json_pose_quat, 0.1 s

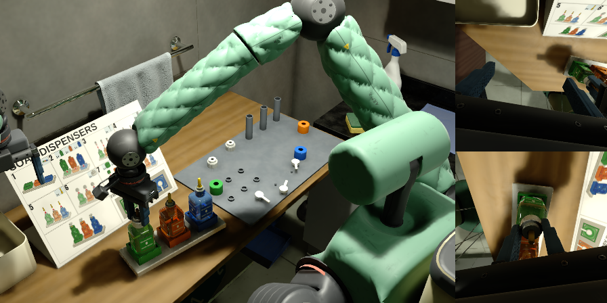R 529 320 968, 1 0 -100, 93 36 1, 33. L 598 557 1137, 0 0 -100, 0 -100 0, 110. Camera -268 643 1776, 64 -48 -59, -60 -80 -1
{"right": {"position": [0.529, 0.320, 0.968], "rotation": [0.002, 0.567, 0.824, 0.002], "gripper": 0.033}, "left": {"position": [0.598, 0.557, 1.137], "rotation": [0.000, -1.000, 0.000, 0.001], "gripper": 0.110}}

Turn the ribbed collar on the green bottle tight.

{"right": {"rotation": [0.000, 0.567, 0.824, 0.001], "gripper": 0.046}, "left": {"rotation": [0.001, -1.000, -0.001, 0.001]}}
